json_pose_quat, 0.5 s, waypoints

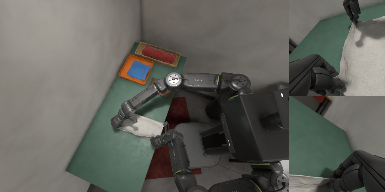R 685 -106 839, 6 2 -100, 85 52 6, 0, tips 11 32 105, 17 41 105, 4 41 106, -10 39 103, -23 40 92. L 451 -15 837, -5 -25 -97, -93 -35 14, 0, tips 14 -35 106, 19 -43 106, 5 -39 105, -10 -38 102, -24 -40 92. Base. Camera 521 89 1783, -2 -39 -92, -100 6 -1
{"right": {"position": [0.685, -0.106, 0.839], "rotation": [0.018, 0.487, 0.873, 0.025], "gripper": 0.000, "thumb": [0.011, 0.032, 0.105], "index": [0.017, 0.041, 0.105], "middle": [0.004, 0.041, 0.106], "ring": [-0.010, 0.039, 0.103], "little": [-0.023, 0.040, 0.092]}, "left": {"position": [0.451, -0.015, 0.837], "rotation": [0.116, 0.820, -0.558, 0.049], "gripper": 0.000, "thumb": [0.014, -0.035, 0.106], "index": [0.019, -0.043, 0.106], "middle": [0.005, -0.039, 0.105], "ring": [-0.010, -0.038, 0.102], "little": [-0.024, -0.040, 0.092]}, "base": [0.000, 0.000, 0.000]}

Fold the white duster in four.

{"right": {"position": [0.684, -0.105, 0.830], "rotation": [0.014, 0.487, 0.873, 0.024], "thumb": [0.015, 0.057, 0.095], "index": [0.016, 0.028, 0.099], "middle": [0.004, 0.033, 0.102]}, "left": {"position": [0.450, -0.014, 0.831], "thumb": [0.015, -0.062, 0.095], "index": [0.016, -0.027, 0.099], "middle": [0.004, -0.032, 0.102], "little": [-0.024, -0.039, 0.092]}}
